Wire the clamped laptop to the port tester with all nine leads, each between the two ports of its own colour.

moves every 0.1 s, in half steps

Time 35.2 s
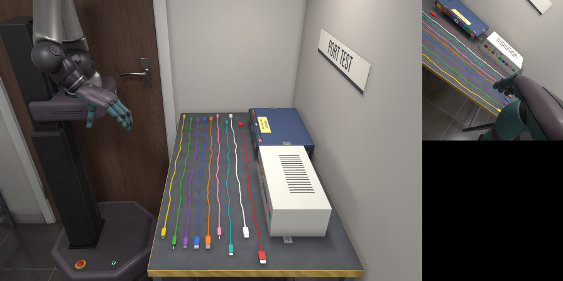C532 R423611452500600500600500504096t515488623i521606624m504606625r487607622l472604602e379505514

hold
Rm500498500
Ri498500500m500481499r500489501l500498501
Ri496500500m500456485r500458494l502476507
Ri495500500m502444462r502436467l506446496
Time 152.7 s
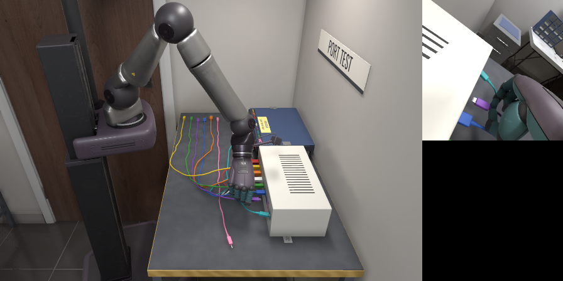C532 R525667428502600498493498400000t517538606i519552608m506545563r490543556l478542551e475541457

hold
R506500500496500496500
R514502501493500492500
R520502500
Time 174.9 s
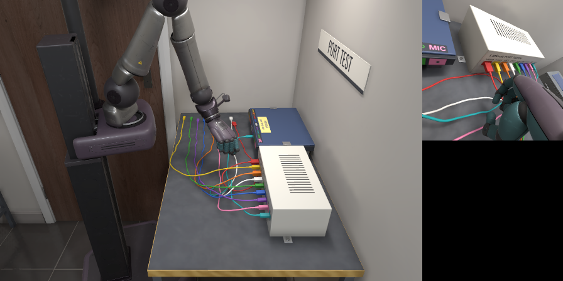C532 R512663492500600499572500431007t518532606i518563608m506544574r490540566l478539559e472530483

R485516664502454500500e547528559
R485518664502454500500e547532565
R485520664500452500500e547536569
R484520662500452500500
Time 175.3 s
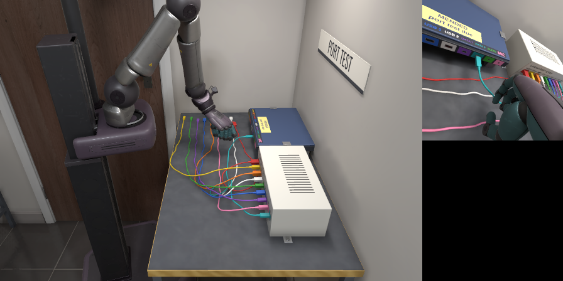C532 R510666521500600499589500454007t518532606i518563608m506544574r490540566l478539559e480535494

R486520662500452500500
R486520658502454500500
R486518652502456500500
R486516633502460500500
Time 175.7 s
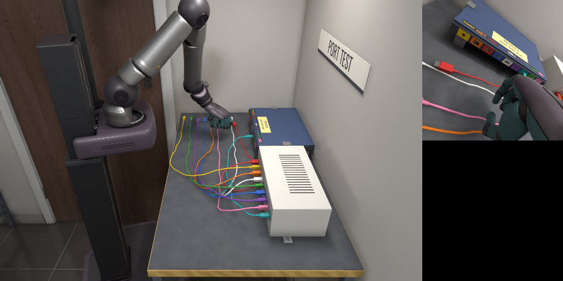C532 R507670549500600499598500481007t518532606i518563608m506544574r490540566l478539559e486542507

R489512611502466500500e518534549
R492510581502476500500
R494506555502484500500
R496502528
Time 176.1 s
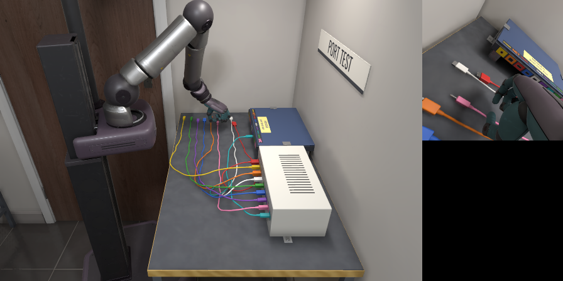C532 R506672564500600500600500496007t518532606i518563608m506544574r490540566l478539559e489548515

R497500510500496500500
hold
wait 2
R500498498
R500500500
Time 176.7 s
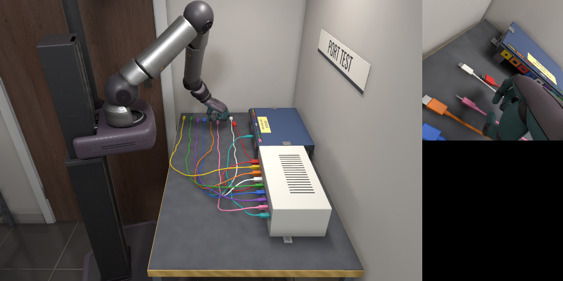C532 R506672567500600499600500499007t518532606i518563608m506544574r490540566l478539559e489548516

R497510508
R495522514502500500500
R493532519
R495536518
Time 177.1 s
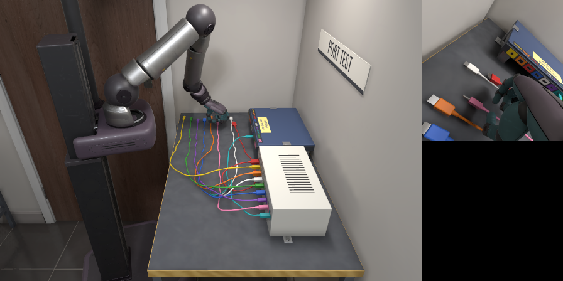C532 R505676570500600500600500499007t518532606i518563608m506544574r490540566l478539559e490551519

R497532512
R498526504
R498516500
hold
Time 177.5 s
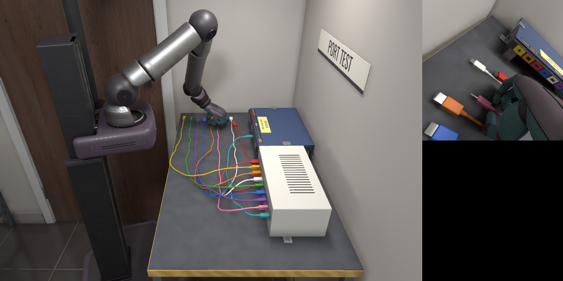C532 R505681571500600500600500499007t518532606i518563607m506544574r490540566l478539559e492556522

hold
hold
R496498498i500499501
Rt500504500i501496501
R496496498
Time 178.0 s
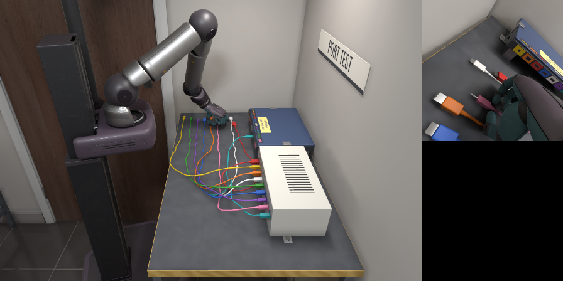C532 R505681571500600500600500499004t518533606i518561608m506544574r490540566l478539559e492556522

Rt500504500i501495500
Ri500495500
Ri500495500
Rt500501500i500495500
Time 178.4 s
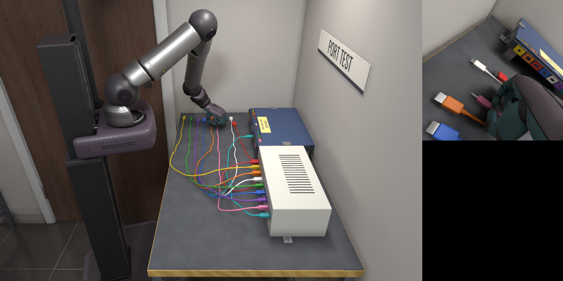C532 R505680571500600500600500499000t518536606i519556608m506544574r490540566l478539559e492555522

Rt500497500i501495500
Rt500498500i500499500
Rt500504498i501496497m500500499r500500499
Rt501510496i501493495m500500497r500500497l501500497
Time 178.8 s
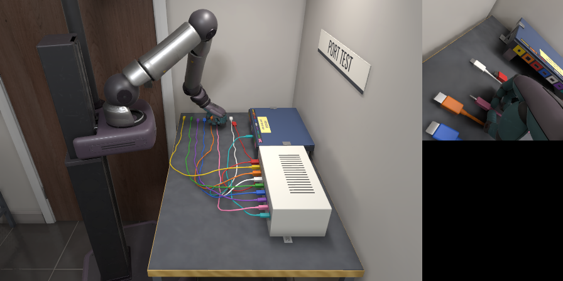C532 R505680571500600500600500499000t518536606i519553607m507544574r490540565l478539559e492555522

R500496496t501512494i502490494
R500484496m500500497r500500497
R500468494500502500500t501510495m500500497r500500497l501500498
R501456482500512500500t501510495i502491494m500500497l500500498
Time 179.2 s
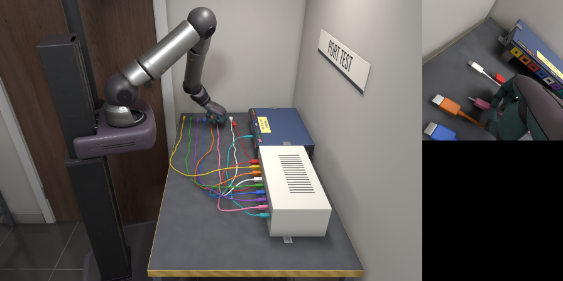C532 R505677571500600500600500498000t518538606i519552607m507544570r490540561l479539556e491553521

R503452466500524500500i502490494m500500497r500500497l500500498
R508456443502540500500m500500497r500500497l500500498
R512462427502554500500m500500497l500501498
R515466413502562500500t501511495m500500497r500501498l500501498e491476461
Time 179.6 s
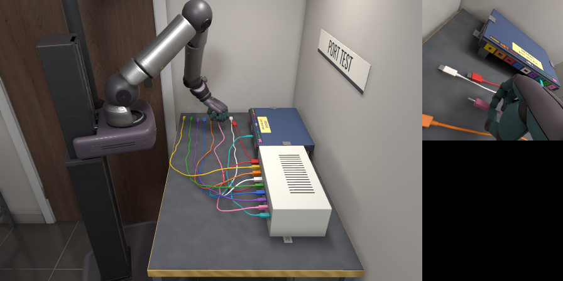C532 R507670561500600501596500473000t518538606i520552607m507544566r490540558l479540553e488547516

R515468409500566500500
R515470405500568500500t501511494m500501498r499501498l500501498
R515474405500570500500
R515478405500570500500
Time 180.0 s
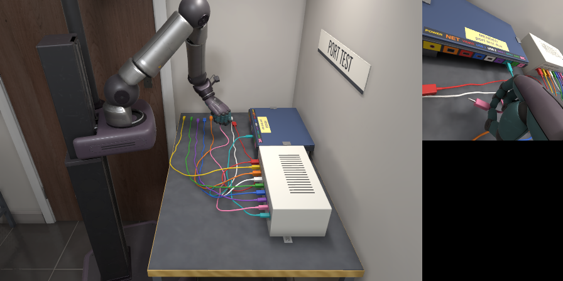C532 R510665545501600502577500437000t518538606i519552608m507545564r490541556l478541551e486542509

R515482407502570500500i502489493m500500499r500502499l500501500
R515488407502570500500
R515494407500570498500
R515500405500570498500
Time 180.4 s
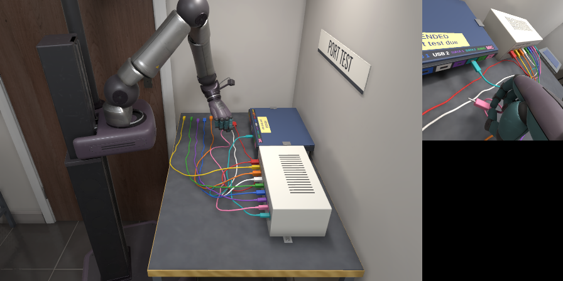C532 R512663529502600502544501410000t517538606i519552608m507545563r490543556l478542551e485540502

R517504406500568498500
R515506409500568500500
R517506412500564500500
R524508424500556500500
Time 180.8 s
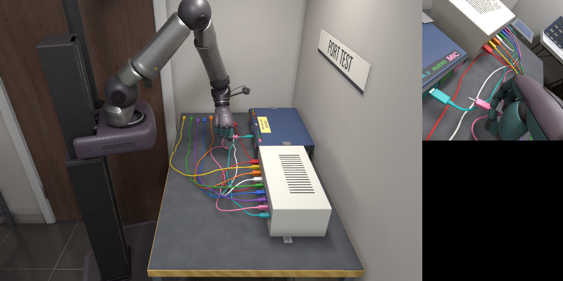C532 R516664513503600501505501400000t517538606i519552608m507545563r490543556l478542551e487541495

R531510437500546500500
R539514459500530500500
R542516479
R530512494
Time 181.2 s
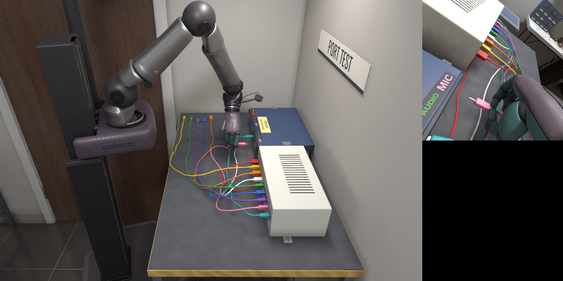C532 R522667506503600501488501401000t517538606i519552608m507545563r490543556l478542551e490545491

R514504497498500498500
hold
R500498498
hold
hold
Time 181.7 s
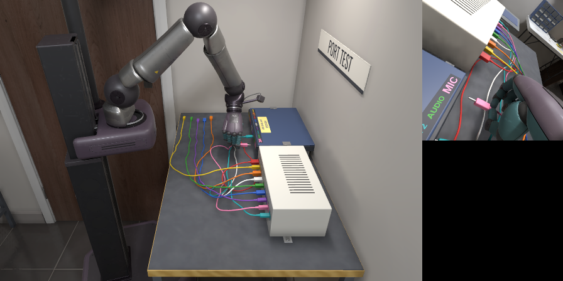C532 R524667506504600500488500401000t517538606i519552608m507545563r490543556l478542551e491546491

R508498499500498500500
R516498501500496500500
R520498500
R516498499
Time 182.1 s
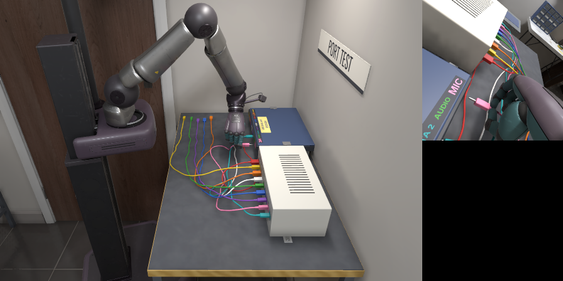C532 R526667506504600500490500401000t517538606i519552608m507545563r490543556l478542551e491547491

R514498499
R512500499
R508500499502498500500
hold
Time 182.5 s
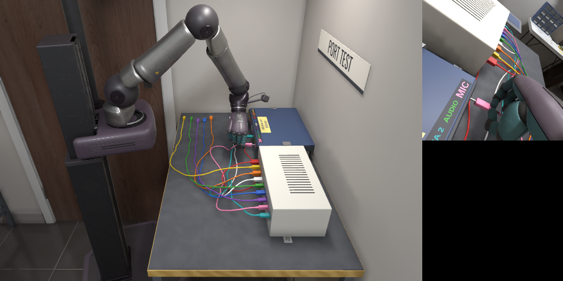C532 R528667506504600500490500400000t517538606i519552608m507545563r490543556l478542551e492547491

hold
R500498498500500498500
hold
hold
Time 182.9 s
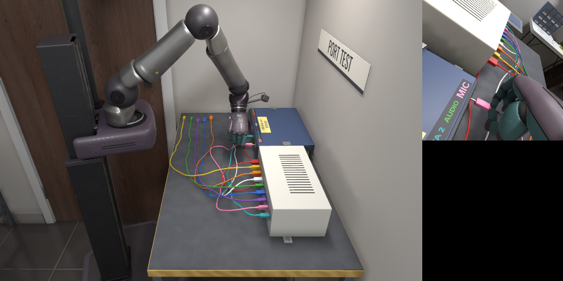C532 R528667506504600500491501400000t517538606i519552608m507545563r490543556l478542551e492547491

R504498502t502514492i503487491
R510498503t504521486i505481485m500500501r500500501
R516498503t504525482i505478481
R520498500i506477481
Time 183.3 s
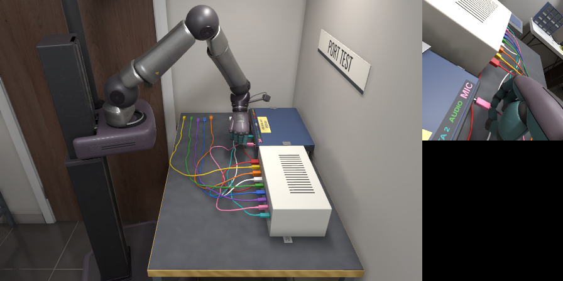C532 R530667507504600500491500400000t517539606i519552608m507545563r490543557l478542551e492548491

R524498498500500500500m500500499r500500499
R526496498i506477480
R520498498t505525481
R516498501
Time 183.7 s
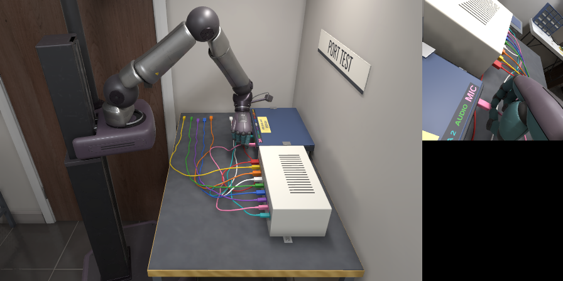C532 R532667506504600500491500400000t515539606i519552608m507545562r490543556l478542551e493549491

R514498501
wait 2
R504498500
R498500498i506476479
R498500498t505518487i504483486m500500502r500499502l501499501
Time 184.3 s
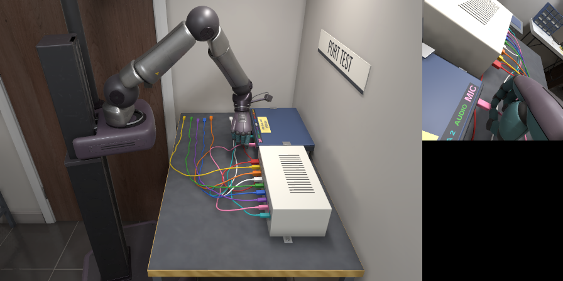C532 R532667506504600500491500400000t516539606i519552608m507545562r490543556l478542551e493549491

Rt503504496i501498495m500499504r500498506l501497503
Rt502493501i499509499m499499509l501498505
Rt502491502i498511500m500499506
Rt502490503i498511501m500500504r500500502l500499503
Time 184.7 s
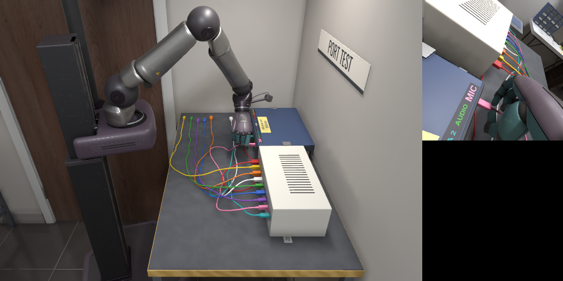C532 R532667506504600500491500400001t517535606i518559607m506543570r490541562l479540555e493549491

R498494498t501494500i499505500m500500502r500500502l500500502
R488480501t500499499i500501500m500500502r500500502
R478464506500496500500t500502499i500499500m500500504r500500502l500500502
R465464521500484500500m500500502r500500502
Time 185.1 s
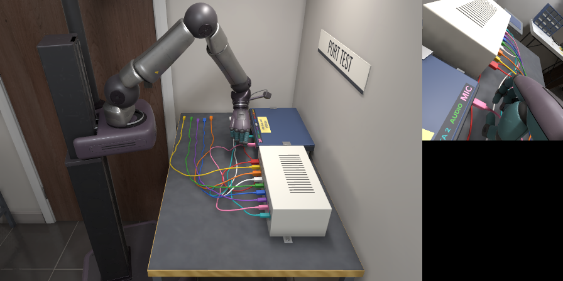C532 R530663507504600500492500400008t518530607i518564608m507543573r490541564l478539558e491546491

R455474538500472500500i500499500m500500502r500500502l500500502
R440488559500456502500
R433496573500446502500
R426502582500440502500
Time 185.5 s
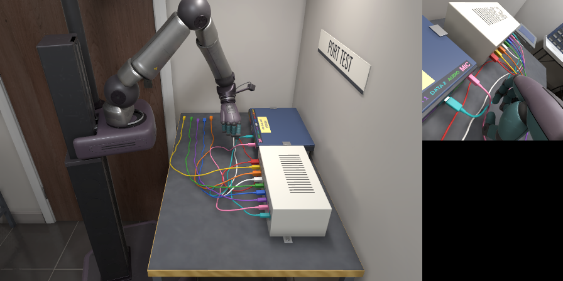C532 R520661518503600501519500402007t518531607i518563608m507543574r490541566l478539560e486541495

R423504588500436502500
R421504588500434502500e487492543
R421506590500434502500e489496545
R421508588500434500500e492502551
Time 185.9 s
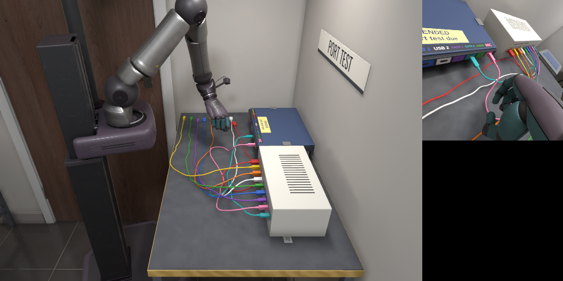C532 R506662534502600502555500417007t518531607i518563608m507543574r490541566l478539560e484539502

R421512588500434500500
R421516590500434500500
R423520590500434502500
R423522590498434502500
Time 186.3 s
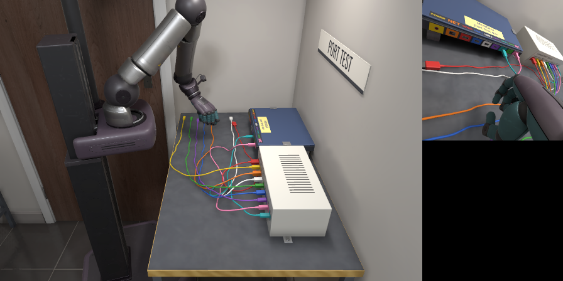C532 R493665550501600501584500445007t518531607i518563608m507543574r490541566l478539560e483541513

R423524588498434502500
R424524584500436500500
R430524578500442500500
R441520567500450500500
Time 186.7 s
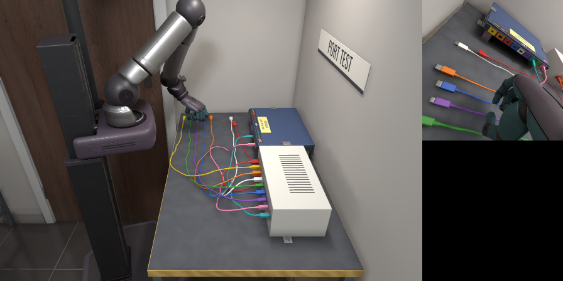C532 R480670565500600500598500480007t518531607i518563608m507543574r490541566l478539560e482545525

R452516556500458500500
R465510541500470500500
R474506526500480500500
R485502513502490500500
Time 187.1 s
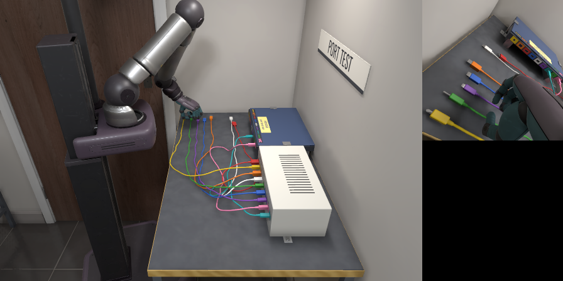C532 R474672572500600500600500498007t518531607i518563608m507543574r490541566l478539560e481548532

R494500504502494500500e506506500
hold
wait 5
R500498496
hold
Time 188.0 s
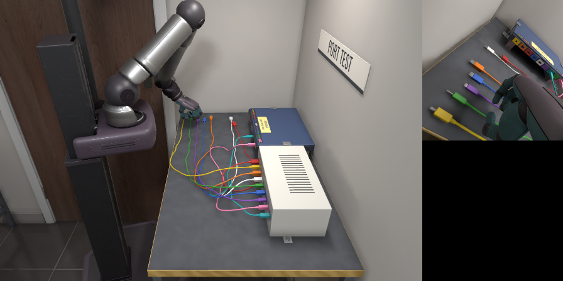C532 R474672572500600500600500499007t518531607i518563608m507543574r490541566l478539560e481549532

hold
hold
R496514506500504500500
R493528513498506500500
R491542517
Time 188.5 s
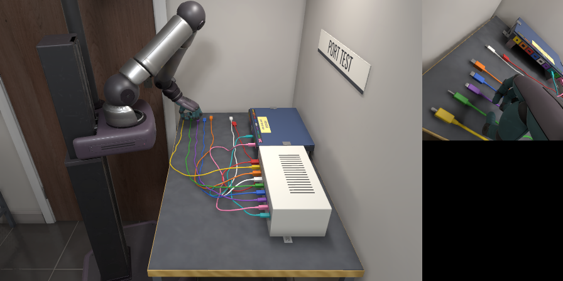C532 R474674573500600500600500498007t518531607i518563608m507543574r490541566l478539560e482551534

R491542517500504500500
R496532520
R498516526
R498506530
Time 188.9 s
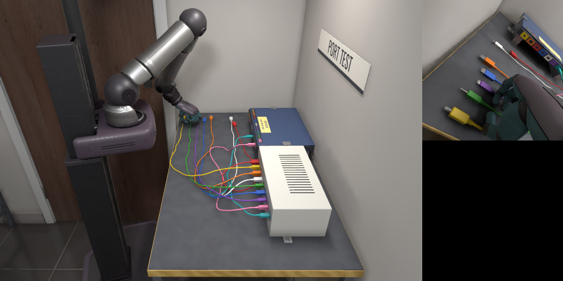C532 R473680577500600500600500496007t518531607i518563608m507543574r490541566l478539560e483557540

R498502528
R498500520
Ri500499500
hold
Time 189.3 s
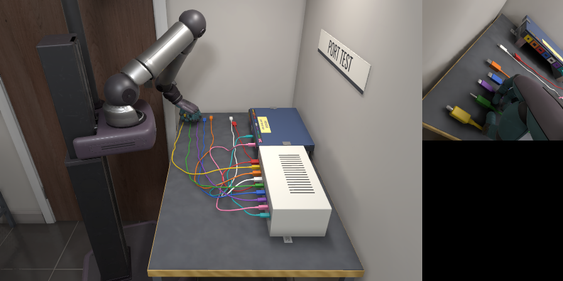C532 R473680581500600500600500496006t518532607i518563608m507543574r490541566l478539560e482559542

hold
hold
Rt500502500i501497500
Rt500504500i501495500
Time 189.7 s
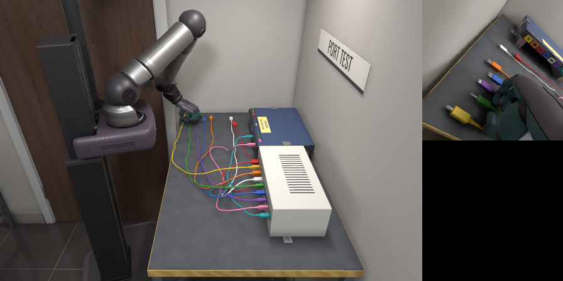C532 R473680581500600500600500496006t518532607i518563608m507543574r490541566l478539560e482559542

Rt500504500
Rt500503500i500495500
Rt500502500i500495500
Ri501494500
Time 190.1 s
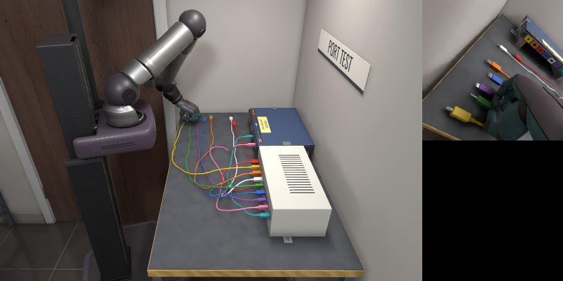C532 R473680581500600500600500496000t518536607i518558608m507543574r490541566l478539560e482559542

Rt500497500i501494500
Ri501494499
Ri501494499
Ri501494498
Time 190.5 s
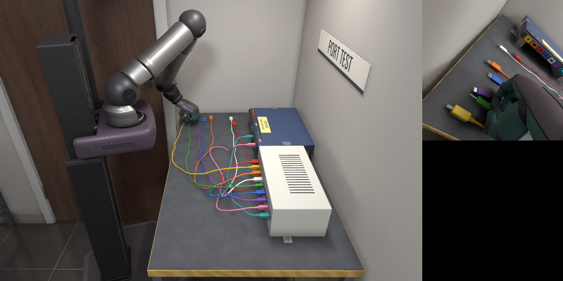C532 R473680581500600500600500496000t518533607i519553609m507543574r490541566l478539560e482559542

hold
Rt500504498i500497497m500500499
Rt501509496i501493495m500500497r500500497l501500498
Rt501513494i502490493
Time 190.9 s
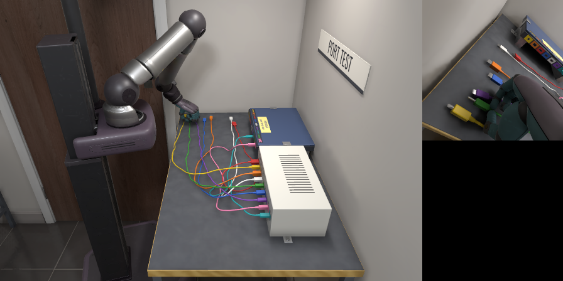C532 R473680581500600500600500496000t518534606i520550607m507543573r490541565l478539559e482559542

Rm500500497l501500497
R500490498t501511495m500500497r500500497
R500474496m500500497l501500498
R507460485500508500500t501511495m500500497r500500497l500500498
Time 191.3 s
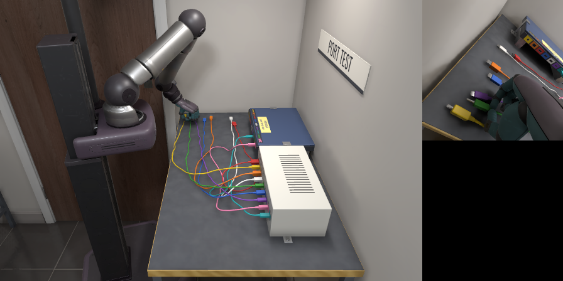C532 R473680581500600500600500496000t517536606i519550607m507543570r490541562l479539556e482557541

R518452471500520500500i502490493m500500497r500500497l500500498
R532454447500534500500
R543460430502548500500m500500497r500501497l500501498
R554464416502558500500
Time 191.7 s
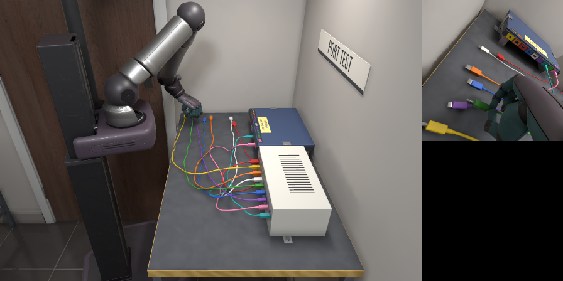C532 R478671574500600500598500479000t517536606i520550607m507543566r490541559l479540554e482550533

R559468405500566500500
R561468401500568498500t501511494i502489493m500501498r499501498l500501498e515472431
R561470401500570498500
R561474401500570498500
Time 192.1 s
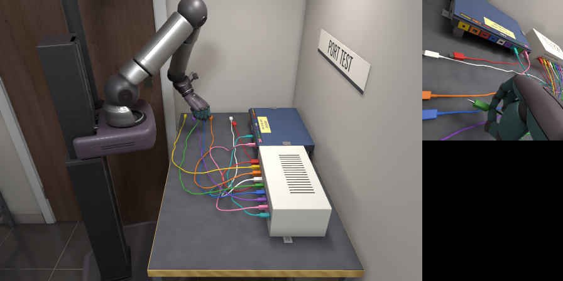C532 R488666558501600501581500442000t517536606i520550608m507544564r490542556l478541551e484545521

R563480401500570498500
R563486401500570498500
R561492401502570498500
R561498401502570498500
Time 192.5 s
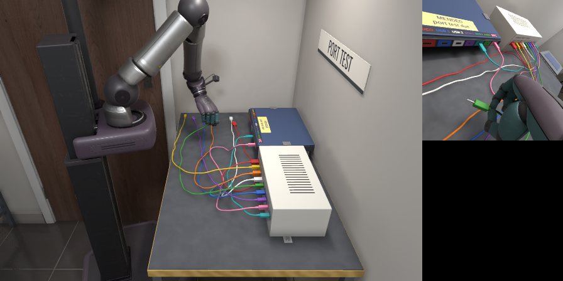C532 R499663541502600501550500413000t517536606i520550608m507544563r490542556l478541551e485542510

R563502401500568498500
R563504403500568498500
R559506407500566498500
R560508417500558498500
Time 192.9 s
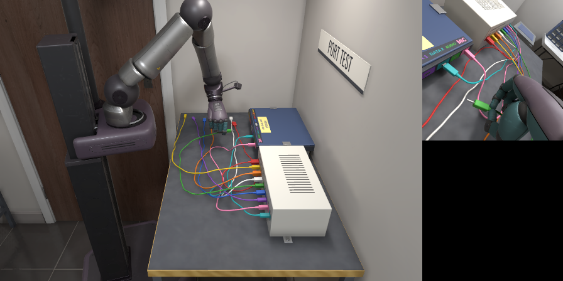C532 R509664526503600500515500401000t517536606i520550608m507544563r490542556l478541551e488543500

R559510431500546498500
R559512453500530500500
R554514474500516500500
R537512489
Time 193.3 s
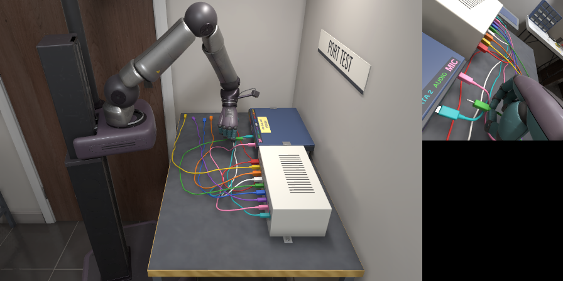C532 R521666515503600500488500401000t517536606i520550608m507544563r490542556l478541551e492547495

R520506496
hold
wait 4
R498500500
hold
